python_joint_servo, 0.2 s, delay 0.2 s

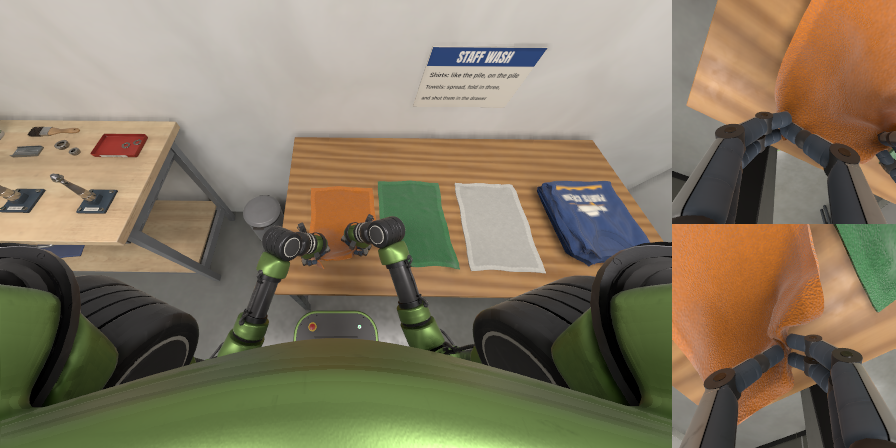R joints -19 -15 125 26 -79 139, 382 -68 909, 3 0 -100, -47 -88 -2, 2, tips 0 -8 142, 12 11 145, -12 10 145. L joints -22 -20 132 26 -81 139, 340 68 926, 3 0 -100, 42 -91 1, 0, tips 0 5 141, 12 -1 142, -12 -9 146. Torso joints 678. Base. Head 0 63. Camera 95 0 1663, 45 0 -89, 0 -100 0
right.servo_j([-0.329, -0.255, 2.182, 0.459, -1.372, 2.423])
right.gripper.move(0.002)
right.move_thumb(0.000, -0.008, 0.142)
right.move_index(0.012, 0.011, 0.145)
right.move_middle(-0.012, 0.010, 0.145)
left.servo_j([-0.379, -0.344, 2.303, 0.454, -1.407, 2.424])
left.gripper.move(0.000)
left.move_thumb(0.000, 0.005, 0.141)
left.move_index(0.012, -0.001, 0.142)
left.move_middle(-0.012, -0.009, 0.146)
torso.move(0.678)
base.move(0.000, 0.000, 0.000)
head.move(-0.002, 1.099)

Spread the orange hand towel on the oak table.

right.servo_j([-0.352, -0.323, 2.169, 0.459, -1.306, 2.417])
right.gripper.move(0.000)
right.move_thumb(0.000, 0.008, 0.134)
right.move_index(0.012, -0.004, 0.138)
right.move_middle(-0.012, -0.004, 0.138)
left.servo_j([-0.413, -0.422, 2.278, 0.450, -1.315, 2.418])
left.move_thumb(0.000, -0.009, 0.133)
left.move_index(0.012, 0.007, 0.138)
left.move_middle(-0.012, 0.009, 0.137)
